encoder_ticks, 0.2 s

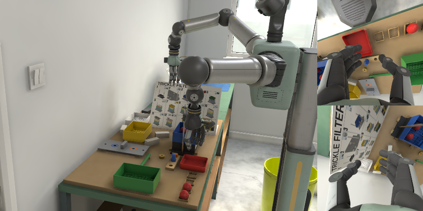R joints 132 38 -140 90 -70 32 17, 574 -340 330, -1 -1 -100, -45 89 0, 44, tips 0 -32 145, 23 30 147, 0 30 147, -23 30 147. L joints 98 50 -112 138 -70 -7 63, 345 185 164, -2 -9 -100, 36 93 -10, 41, tips 0 30 145, 23 -28 146, 0 -29 147, -23 -28 147. Torso joints 771. Base. Camera 151 1503 739, 25 -92 -29, -96 -28 4
3549,2477,458,3072,1256,2411,2242,44,0,-32,145,23,30,147,0,30,147,-23,30,147,3160,2621,776,3614,1250,1970,2769,41,0,30,145,23,-28,146,0,-29,147,-23,-28,147,771,0,0,2048

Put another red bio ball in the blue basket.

3549,2477,458,3072,1256,2410,2242,44,0,-31,145,23,30,147,0,30,147,-23,30,147,3146,2715,747,3608,1239,1938,2632,42,0,31,145,23,-27,146,0,-28,147,-23,-28,147,771,0,0,2048
